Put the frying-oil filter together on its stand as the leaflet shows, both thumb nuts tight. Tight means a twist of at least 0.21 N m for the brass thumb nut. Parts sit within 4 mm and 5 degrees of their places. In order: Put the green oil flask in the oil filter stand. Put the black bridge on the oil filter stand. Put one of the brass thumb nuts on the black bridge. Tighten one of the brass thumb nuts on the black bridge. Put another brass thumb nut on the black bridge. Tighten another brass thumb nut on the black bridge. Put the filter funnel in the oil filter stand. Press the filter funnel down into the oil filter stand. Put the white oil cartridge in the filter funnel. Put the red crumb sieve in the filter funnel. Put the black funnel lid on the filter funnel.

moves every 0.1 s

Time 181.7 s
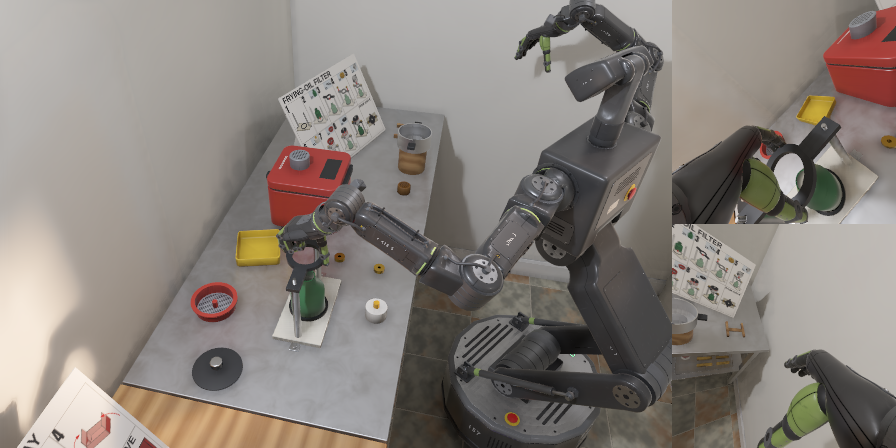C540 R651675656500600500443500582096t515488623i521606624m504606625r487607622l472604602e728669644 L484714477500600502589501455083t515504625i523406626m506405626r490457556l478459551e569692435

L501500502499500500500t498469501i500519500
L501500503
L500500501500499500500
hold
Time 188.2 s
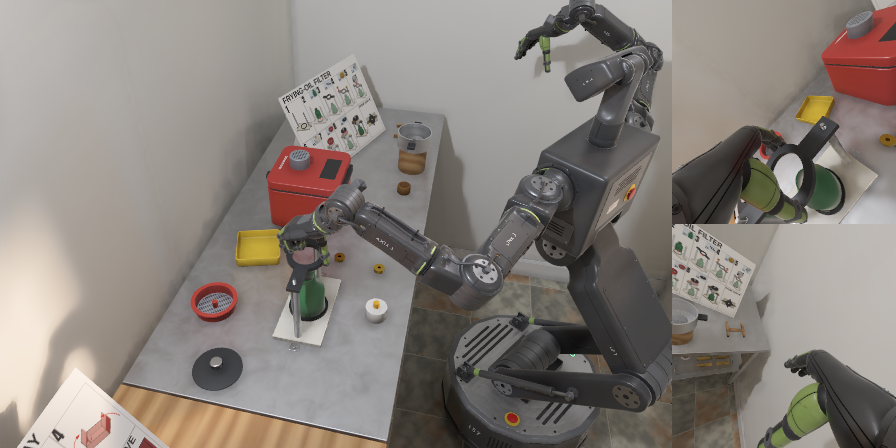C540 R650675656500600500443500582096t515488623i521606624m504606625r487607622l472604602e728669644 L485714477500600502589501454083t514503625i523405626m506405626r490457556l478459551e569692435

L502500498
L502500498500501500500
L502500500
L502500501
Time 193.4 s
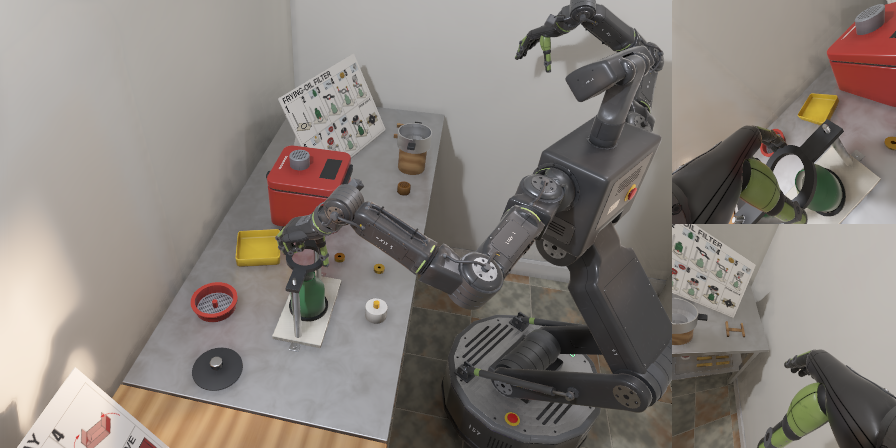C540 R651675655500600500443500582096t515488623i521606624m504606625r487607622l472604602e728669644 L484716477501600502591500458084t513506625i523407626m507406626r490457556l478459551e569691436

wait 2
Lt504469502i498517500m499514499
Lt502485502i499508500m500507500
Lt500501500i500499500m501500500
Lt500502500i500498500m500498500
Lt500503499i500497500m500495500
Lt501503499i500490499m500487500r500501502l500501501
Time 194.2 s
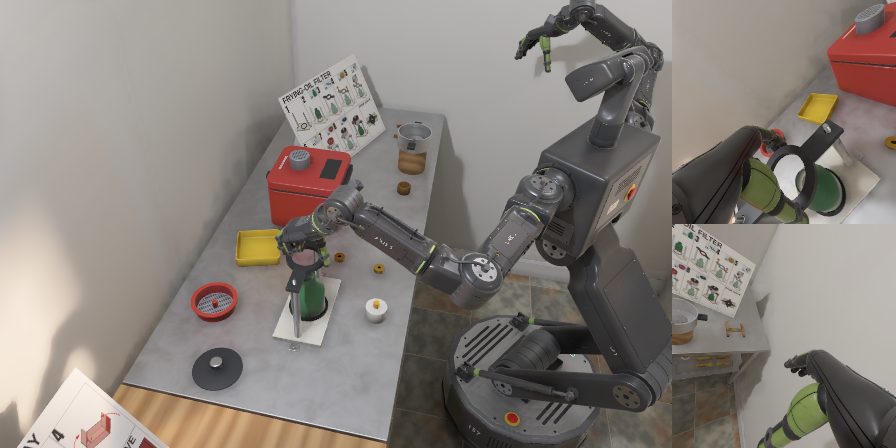C540 R651675655500600500443500582096t515488623i521606624m504606625r487607622l472604602e728669644 L484716477501600502591500458090t514509624i524405626m507404626r490457556l478459551e569691436

Lt501503499i500490499m500489500r500503504l500501503
Lr500503505l501503504
Lr500501506l501501505
Li500499500m499500500
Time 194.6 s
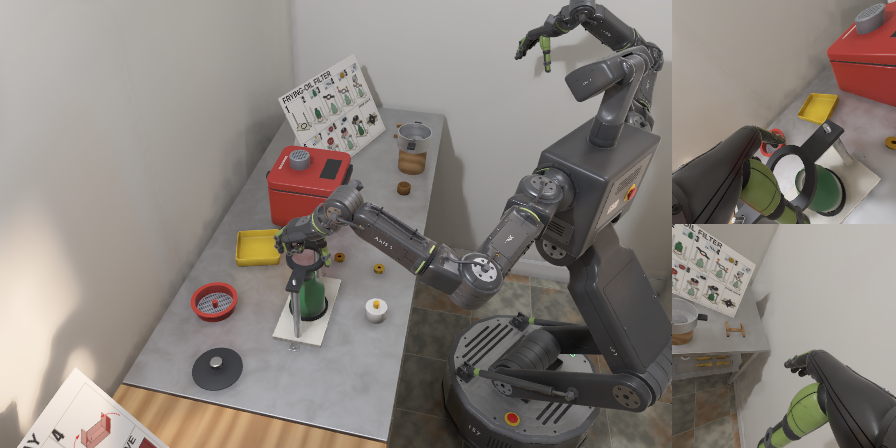C540 R651675655500600500443500582096t515488623i521606624m504606625r487607622l472604602e728669644 L484716477501600502591500458096t515512623i524396625m507393626r490460562l479461555e569691436

Lr500499503l500500502
Lr500500502l500500502
Lr500500502
Li500499500l501500502
hold
Ll500500501
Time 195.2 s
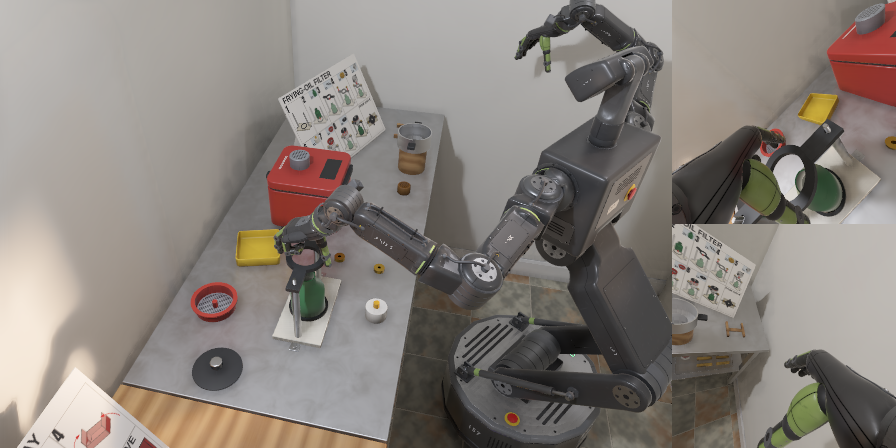C540 R651675655500600500443500582096t515488623i521606624m504606625r487607622l472604602e728669644 L484716477501600502591500458096t515512623i524395625m506393626r490459566l479461559e569691436

hold
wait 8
L501492501
L501481501
L506472504500501500500
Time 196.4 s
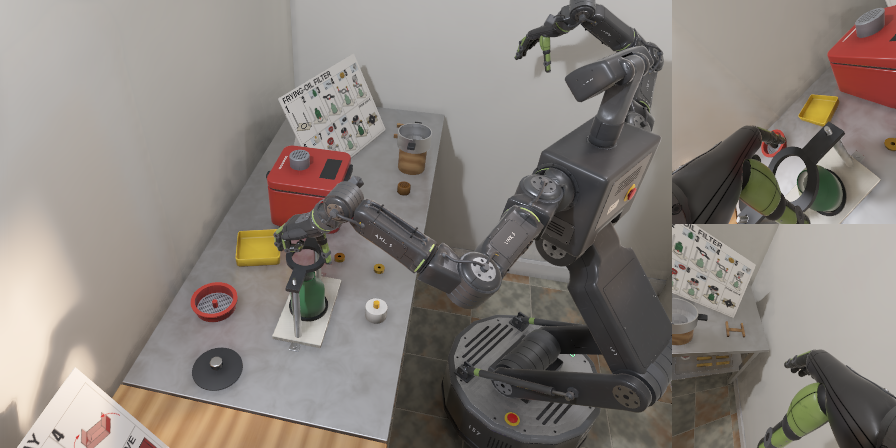C540 R651675655500600500443500582096t515488623i521606624m504606625r487607622l472604602e728669644 L484712477501600502591500458096t515512623i524395625m506393626r490459566l478461560e568691436

L515469510500502500500
L526472519500504501500
L535479525500506500500
L540488528500506500500
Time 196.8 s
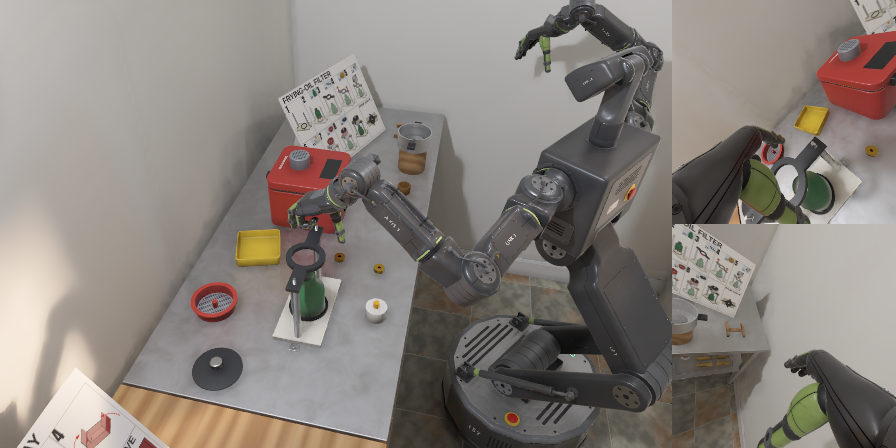C540 R651675655500600500443500582096t515488623i521606624m504606625r487607622l472604602e728669644 L494701484500600502588501453096t515512623i524395625m506393626r490459566l478461560e568691436

L541496529500506500500
Re500500500 L539509528500507500500e510505493
L534522525499508499500
L529533521500508499500
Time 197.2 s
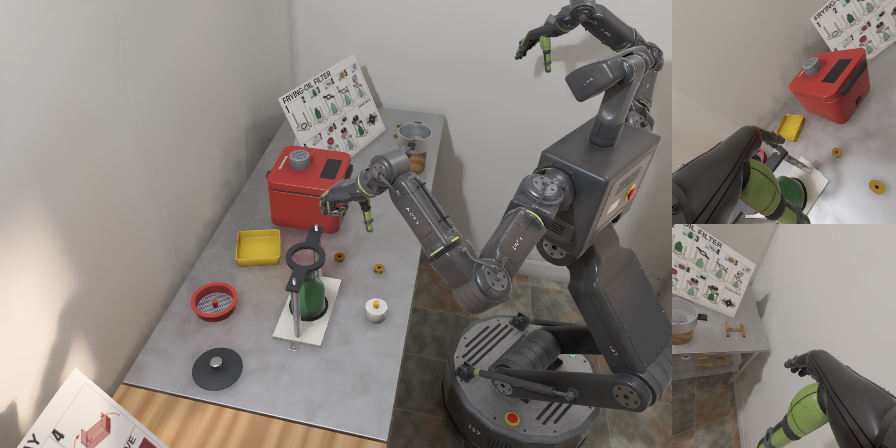C540 R651675656500600500443500582096t515488623i521606624m504606625r487607622l472604602e728669644 L510705496500600501583501444096t515512623i524395625m506393626r490459566l478461560e573693433

L524540518500507499500
L521543516500506500500
L521543515500506500500e515503493
L521543515500507500500e513504493
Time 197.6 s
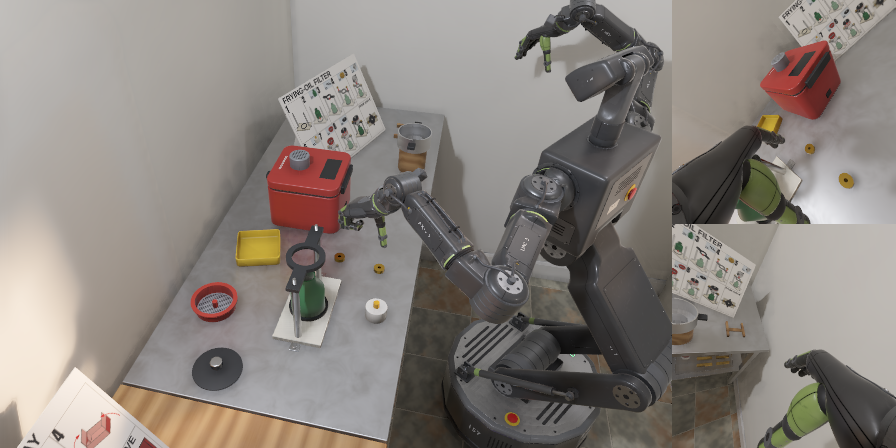C540 R651675655500600500443500582096t515488623i521606624m504606625r487607622l472604602e728669644 L520723503500600500577500436096t515512623i524395625m506393626r490459566l478461560e581694428

L520543516501507500500e510502495
L519542514500506500500e506501498
L517536513500505500500
L514529511500504500500
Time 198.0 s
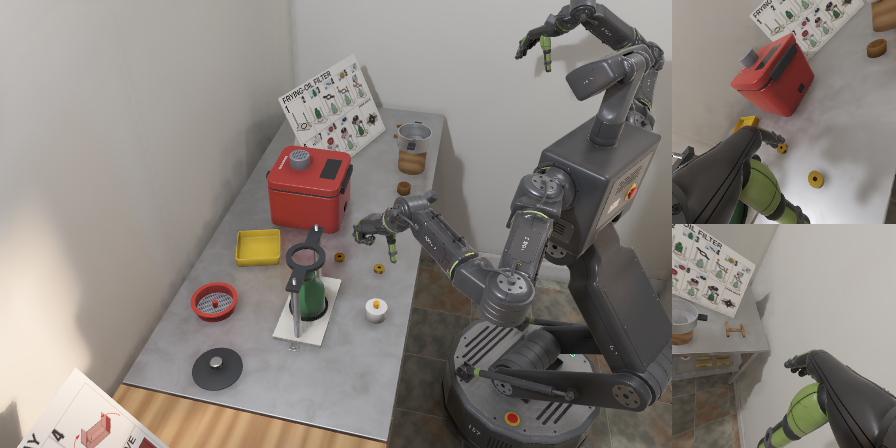C540 R651675655500600500443499582096t515488623i521606624m504606625r487607622l472604602e728669644 L528741510500600500571500429096t515512623i524395625m506393626r490459566l478461560e583694427

L511522508500503500500
L506511505
L502504502
hold
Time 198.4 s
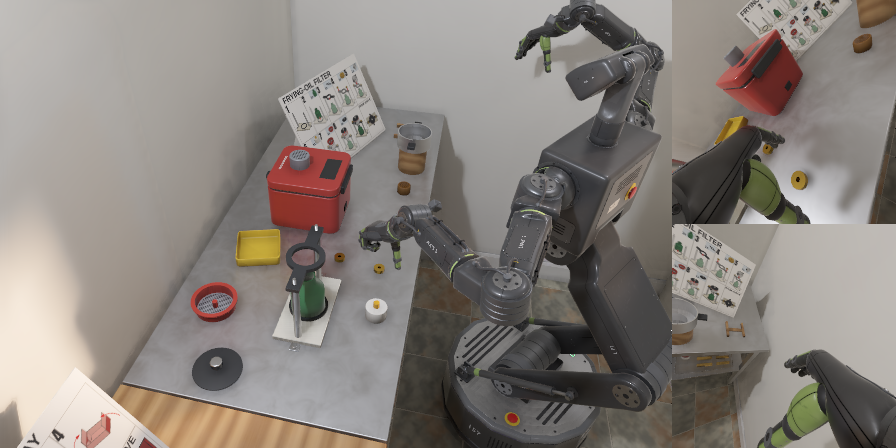C540 R651675656500600500443500582096t515488623i521606624m504606625r487607622l472604602e728669644 L531747512500600500569500427096t515512623i524395625m506393626r490459566l478461560e583693427

hold
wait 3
L499499500
hold
hold
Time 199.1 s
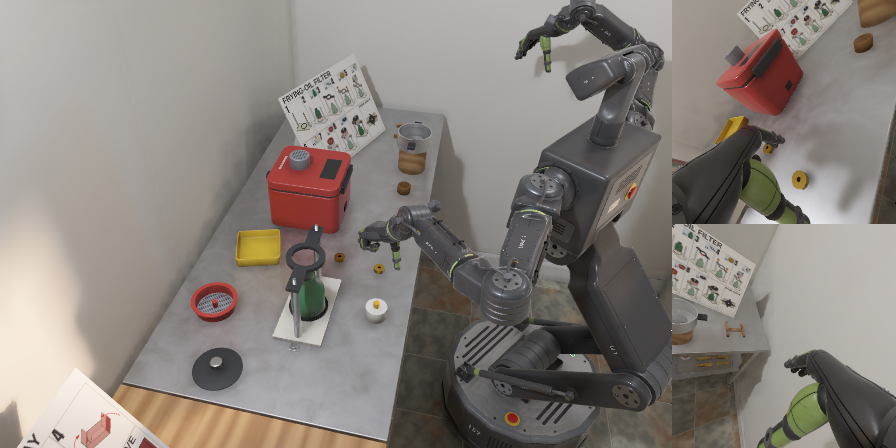C540 R651675656500600500443500582096t515488623i521606624m504606625r487607622l472604602e728669644 L530747512500600501569500428096t515512623i524395625m506393626r490459566l478461560e583693427

hold
hold
L500506499500501500500t500492502i500505501m500505500
L500514498t500483502i500512501m500512500
L500519498t500484501
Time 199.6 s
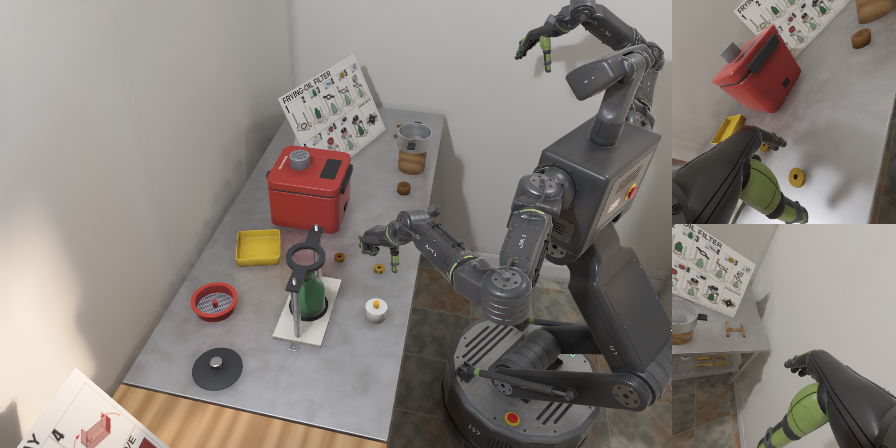C540 R651675656500600500443500582096t515488623i521606624m504606625r487607622l472604602e728669644 L531752511500600501568500427082t515500625i523405627m506402626r490459566l478461560e583693427

L500520499t500489500i500506499m500511500e498504502
L501518500t500491500i500507499m500511500
L500513501t500489500i500510500m500511500
L500506500t500495500i500510500m500512500
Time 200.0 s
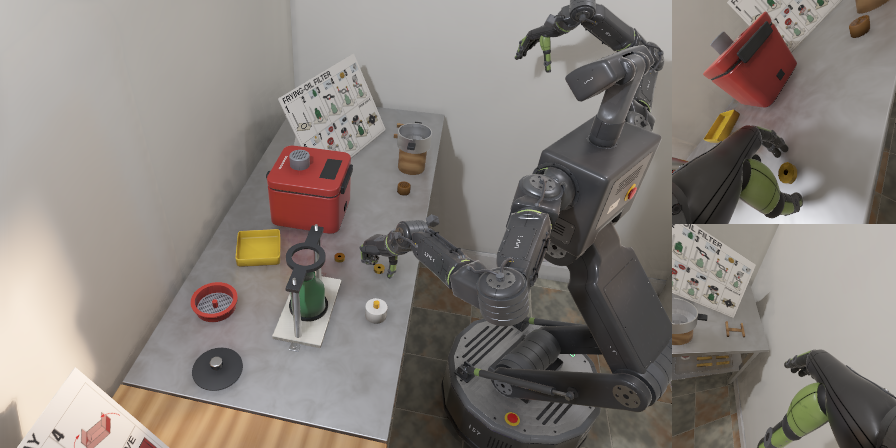C540 R651675656500600500443500582096t515488623i521606624m504606625r487607622l472604602e728669644 L531759511500600501568500427057t515487625i524416626m506415626r490459566l478461560e582694428

Lt500497500i500509500m500505500
Lt500498500i500504500m500506500
Li500503500
Lt500501500m500501500
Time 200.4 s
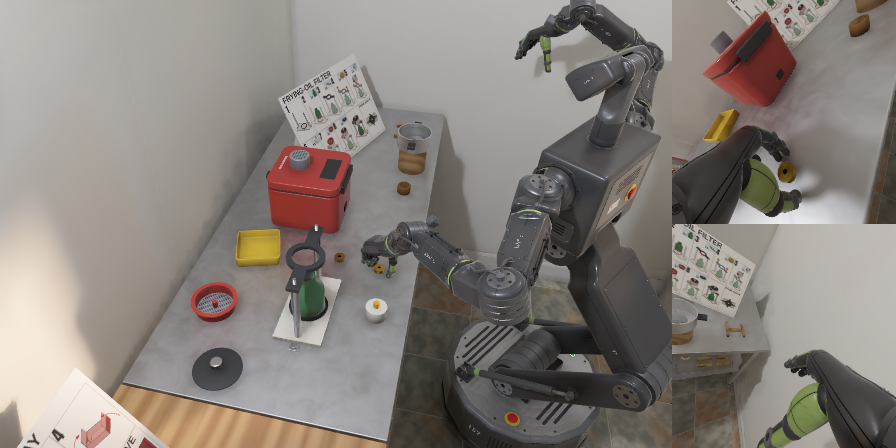C540 R651675656500600500443500582096t515488623i521606624m504606625r487607622l472604602e728669644 L531759511500600501568500427048t515485625i523422626m506422626r490459566l478461560e582694428

L500500501t500495499i500505499m500503499r500500499l501500499
Li500506500m500506500r500501500l501500500
Lt500495500i500505500
Lt500496500i500505500m500505500r500500501
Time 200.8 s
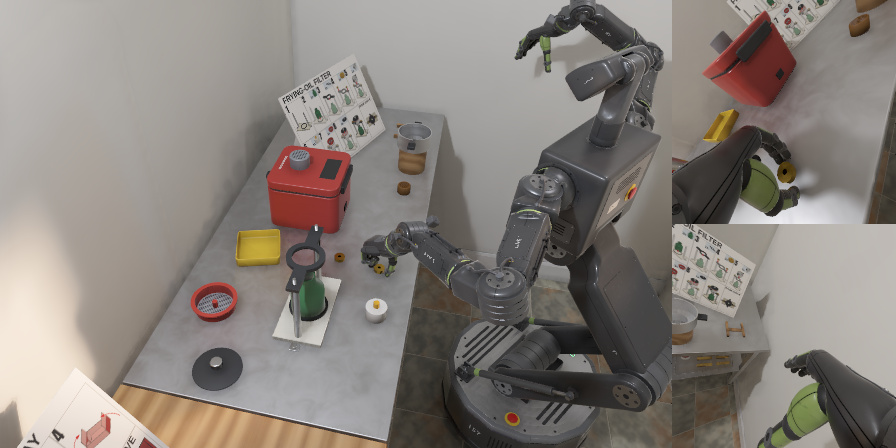C540 R651675656500600500443500582096t515488623i521606624m504606625r487607622l472604602e728669644 L531759511500600501568500427038t515481624i523428626m506428626r490460566l479461560e582694428

Li500506500m500506500
Lt500496500i500505500m500506500
Lt500496500i500505500m500506500
Lt500496500i500506500m500506500
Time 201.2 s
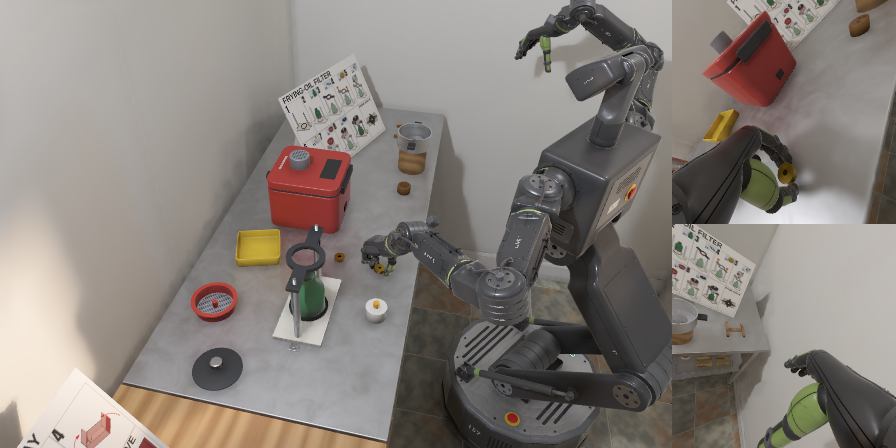C540 R651675656500600500443500582096t515488623i521606624m504606625r487607622l472604602e728669644 L531759511500600501568500427027t515476624i523435626m506435626r490460566l479461560e582694428

Lt500496500i500505500m500506499
Lt500501500i500506500m500501499
Lt500495499i500502499m500503498r500500499
Lt501487497i499505498m500506498r500500497l500500498
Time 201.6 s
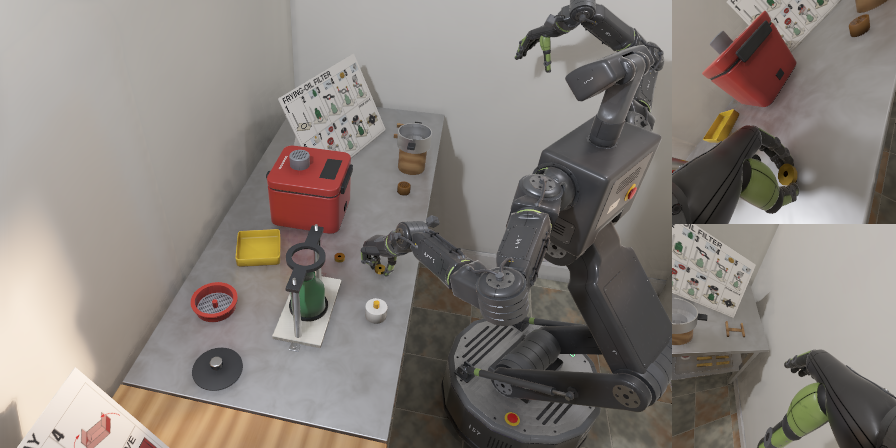C540 R651675656500600500443500582096t515488623i521606624m504606625r487607622l472604602e728669644 L531759511500600501568500427024t515476624i524438626m506437625r490460566l479461560e582694428

Lt502480495i499507497m500508497l500500497
Lt501485497i499506498m500507498r500500497
L500497500i499507498r500500497l501500497
L499487499m500508497r500500497
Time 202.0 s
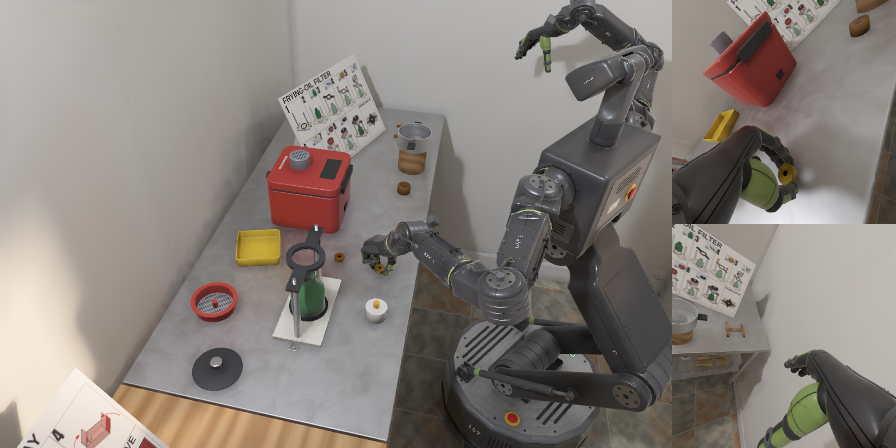C540 R651675656500600500443500582096t515488623i521606624m504606625r487607622l472604602e728669644 L531758511500600501568500427022t515475624i524438625m506437626r490460562l479461556e582694428

L497476497499499500500r500500497l501499498
L492468491500494500500r500500497l500500498
L486464484500489500500
L482461480500487500500t502485496i499506498r500499497l500500498e508502496
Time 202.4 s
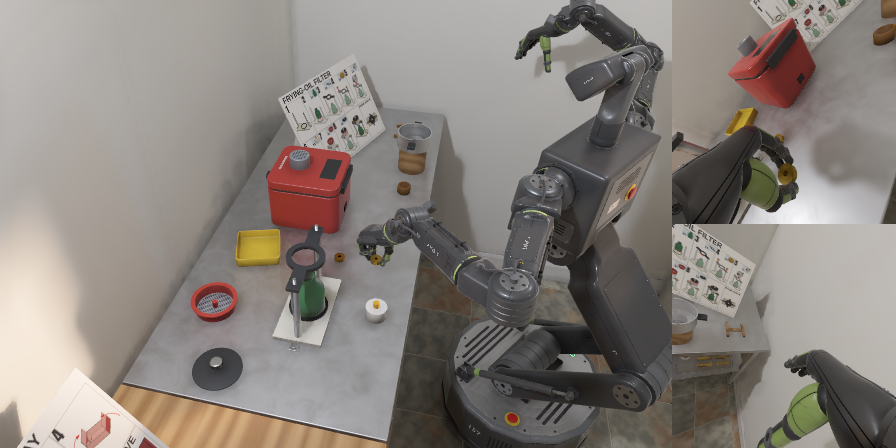C540 R651675656500600500443500582096t515488623i521606624m504606625r487607622l472604602e728669644 L526744506500600500576500435022t515475624i524439625m507437625r490460559l479461553e585693426

L480458478500486500500t502483496i499507498l500499498e504505499
L479457477500485500500t502481495i498508498m499509497
L479457477500485500500t502479494i498509497m499510496r500499499l500499499
L480458478499486500500t502480494l500499499
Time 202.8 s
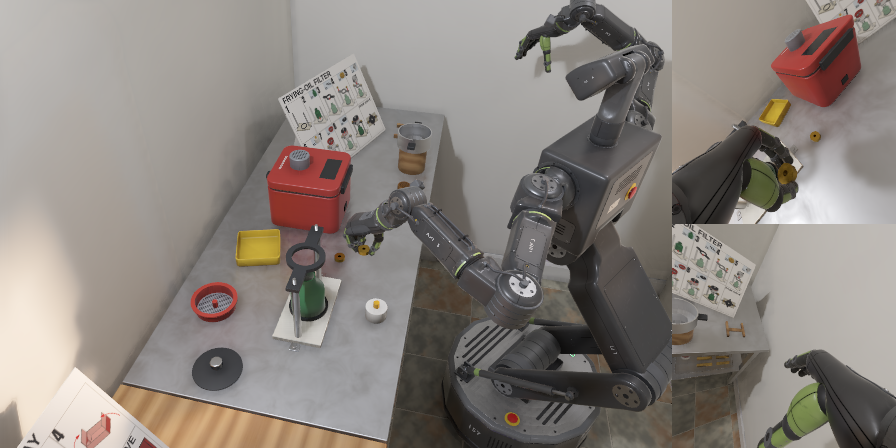C540 R651675655500600500443500582096t515488623i521606624m504606625r487607622l472604602e728669644 L517725495500600501588501453021t515474624i524438625m506437626r490459557l478459552e586694426

L479457478499486500500r499499499
L478459476500485500500m500511496r499499499l500499499e486498506
L477462475500484500500e483498508
L475468472500484500500e484497508
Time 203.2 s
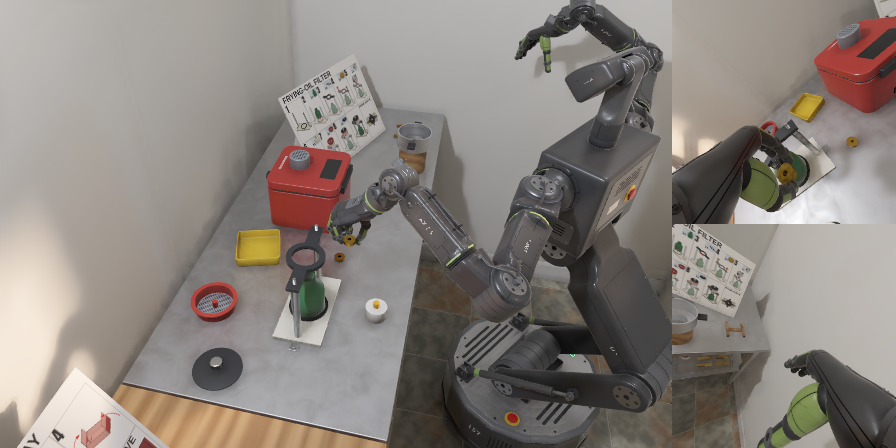C540 R651675655500600500443500583096t515488623i521606624m504606625r487607622l472604602e728670644 L508708484500600501597500475021t515474624i524439625m506437626r490458556l478458551e581692428

L473473470499484500500
L470481467499485500500
L467487464499486500500
L466493462499486500500
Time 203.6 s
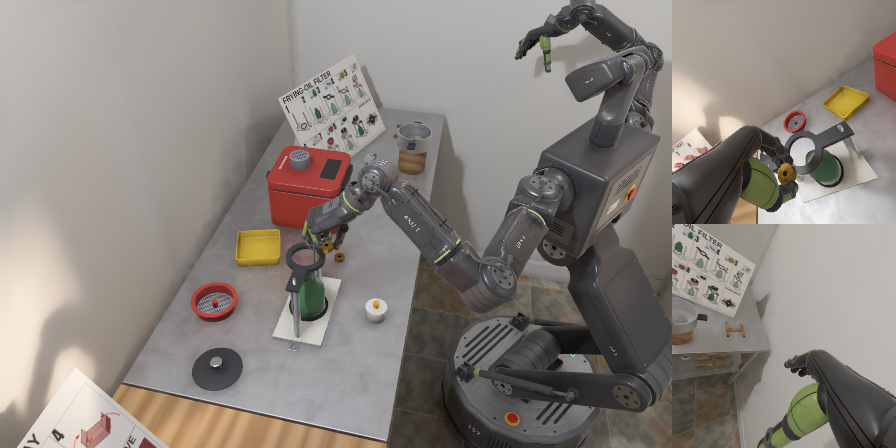C540 R651675655500600500443500582096t515488623i521606624m504606625r487607622l472604602e728669644 L494701468501600500600499497021t515474624i524439625m506437626r490458556l478458551e575690432

L466497462500486501500
L467499464499486501500
L472501469499487501500
L482507481499492501500
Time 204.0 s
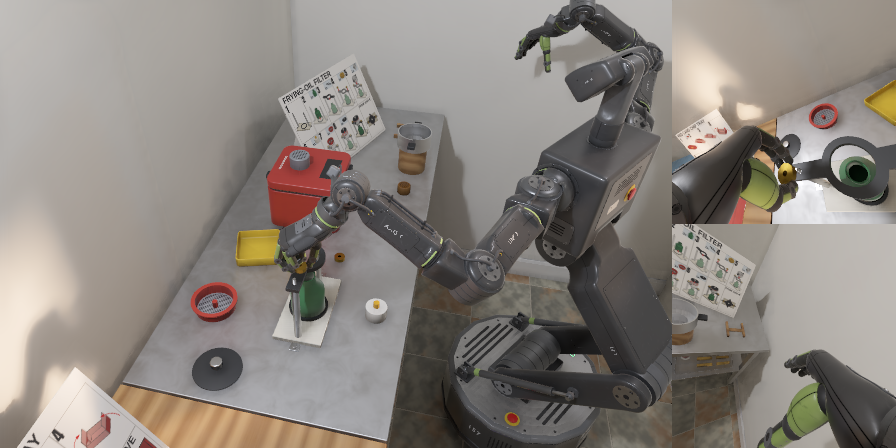C540 R651675655500600500443500582096t515488623i521606624m504606625r487607622l472604602e728669644 L482702453501600501599499517021t515474624i524439625m506437626r490458556l478458551e569689435

L492512492499497501500
L498509497t502484496i499507498m499510496r500499500
L500502500t501487497i499506498m499508497
hold
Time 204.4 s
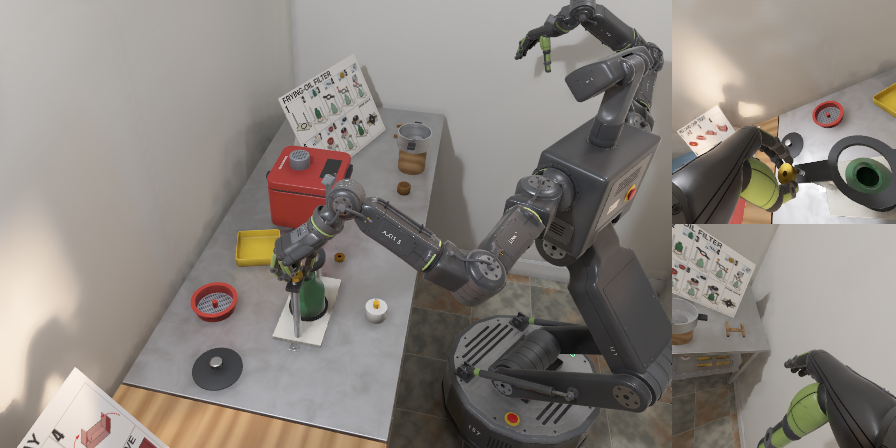C540 R651675655500600500443500582096t515488623i521606624m504606625r487607622l472604602e728669644 L480705452500600500598500518021t515474624i524439625m506437626r490457556l478458550e570689435

hold
hold
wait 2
L502498502
hold
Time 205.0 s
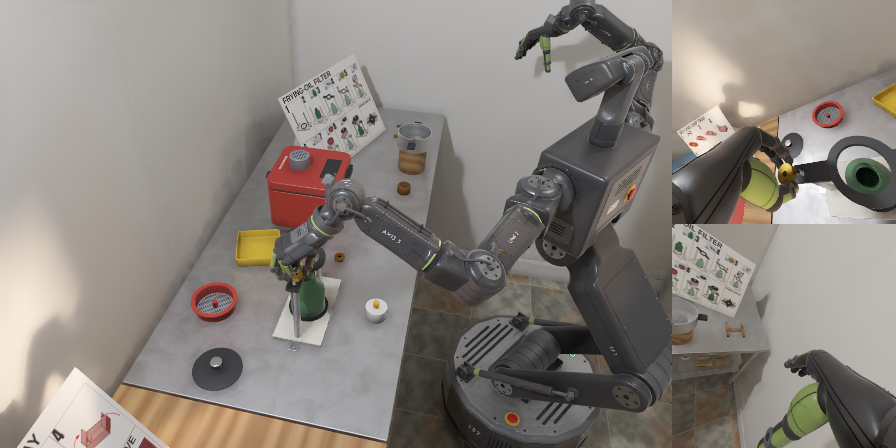C540 R651675655500600500443500582096t515488623i521606624m504606625r487607622l472604602e728669644 L480705452500600500598500518021t515474624i524439625m506437626r490457556l478458550e570689435

hold
hold
L499500504
L497502508
L497503508
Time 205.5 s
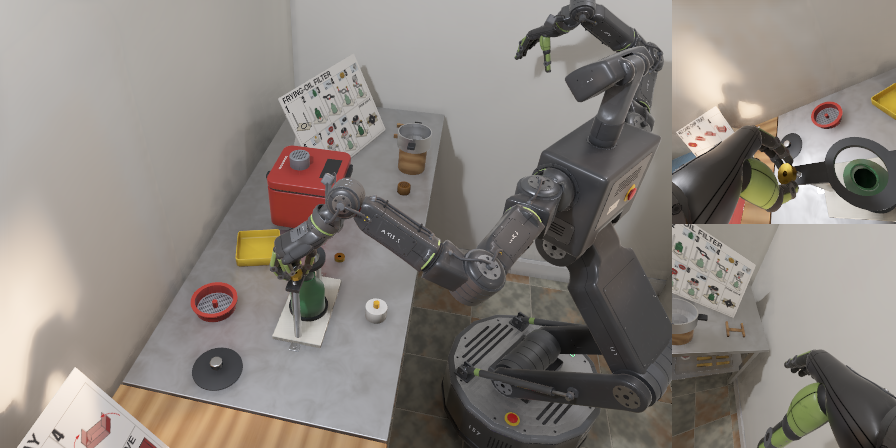C540 R651675655500600500443500582096t515488623i521606624m504606625r487607622l472604602e728669644 L480706453500600500598500518021t515474624i524439625m506437626r490457556l478458550e569689436

L499502505
L500500502
hold
hold
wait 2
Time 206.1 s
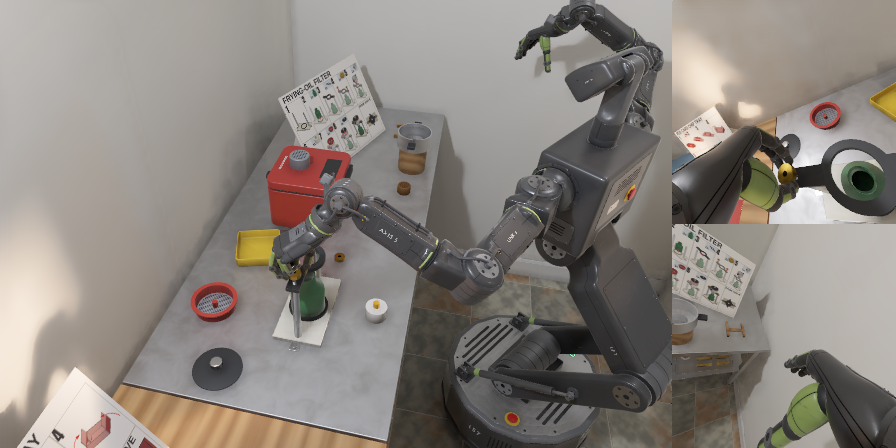C540 R651675655500600500443500582096t515488623i521606624m504606625r487607622l472604602e728669644 L479707454500600500598500518021t515474624i524439625m506437626r490457556l478458550e569688436

L501500502
L501501502
L501503501
L501504500
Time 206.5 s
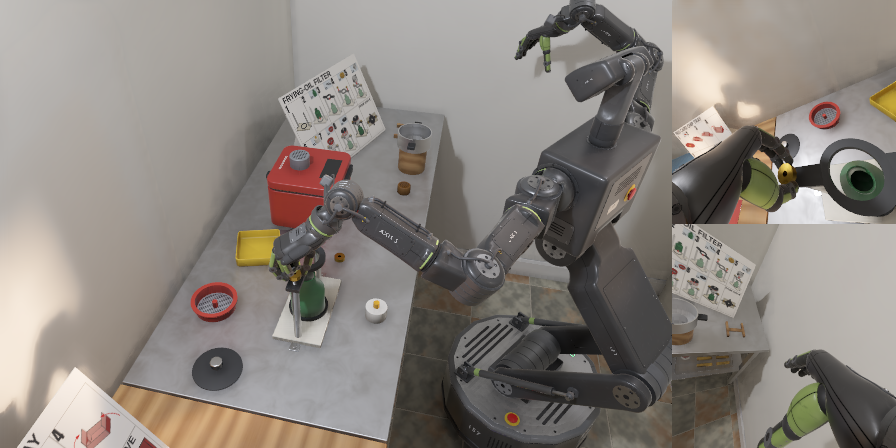C540 R651675655500600500443500582096t515488623i521606624m504606625r487607622l472604602e728669644 L479708455500600500598500518021t515474624i524439625m506437626r490457556l478458550e569688435

L501504501e500504499
L501498501t501485496e500500501
L500498500t501484496m500508497
L500499500
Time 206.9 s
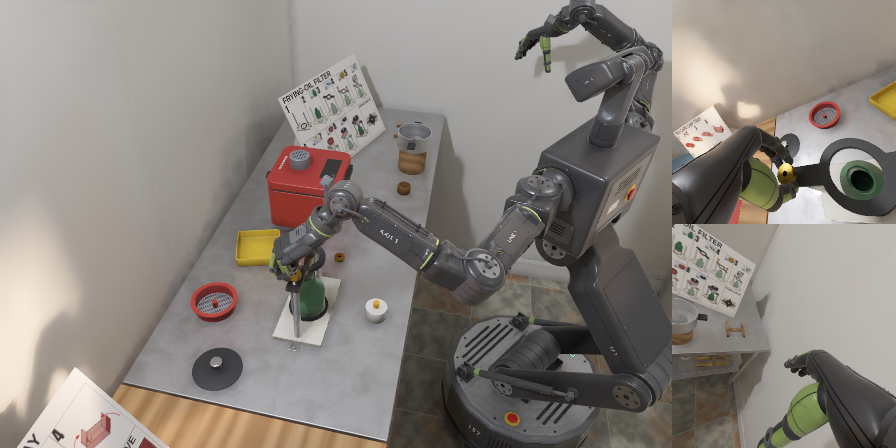C540 R651675655500600500443500582096t515488623i521606624m504606625r487607622l472604602e728669644 L479708455500600500598500518021t515474624i524439625m506437626r490457556l478458550e569688435

hold
hold
hold
Lt500486496
L500500500
